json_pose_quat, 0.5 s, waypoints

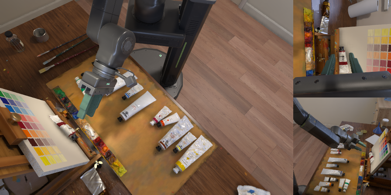R 215 604 216, 34 75 -57, 32 47 82, 34. Camera 74 782 743, -5 -42 -90, -99 -7 9
{"arm": {"position": [0.215, 0.604, 0.216], "rotation": [0.073, 0.229, 0.855, 0.460], "gripper": 0.034}}

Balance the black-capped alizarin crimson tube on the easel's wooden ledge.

{"arm": {"position": [0.212, 0.599, 0.220], "rotation": [0.073, 0.229, 0.855, 0.459]}}
